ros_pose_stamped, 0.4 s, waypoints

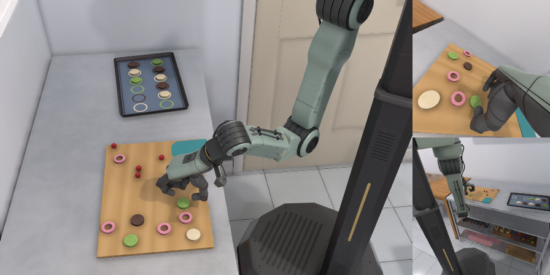R 325 424 838, 2 0 -100, 96 26 2, 28, tips 22 24 129, 22 89 130, 8 53 90, -14 49 80. Base. Camera -112 1126 1796, 35 -66 -67, -89 -46 0
pose: {position: {x: 0.3253, y: 0.4235, z: 0.8378}, orientation: {x: 0.607, y: 0.795, z: 0.008, w: 0.008}}
gripper: {position: 0.0278}
thumb: {thumb_x: 0.0218, thumb_y: 0.0238, thumb_z: 0.1287}
index: {index_x: 0.0220, index_y: 0.0889, index_z: 0.1304}
middle: {middle_x: 0.0077, middle_y: 0.0525, middle_z: 0.0897}
ring: {ring_x: -0.0135, ring_y: 0.0487, ring_z: 0.0796}
base: {forward: 0.0000, left: 0.0000, turn_left: 0.000}

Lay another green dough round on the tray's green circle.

pose: {position: {x: 0.3255, y: 0.4255, z: 0.8067}, orientation: {x: 0.603, y: 0.797, z: 0.008, w: 0.008}}
gripper: {position: 0.0279}
thumb: {thumb_x: 0.0218, thumb_y: 0.0242, thumb_z: 0.1287}
index: {index_x: 0.0220, index_y: 0.0890, index_z: 0.1304}
middle: {middle_x: 0.0082, middle_y: 0.0526, middle_z: 0.0893}
ring: {ring_x: -0.0135, ring_y: 0.0487, ring_z: 0.0797}
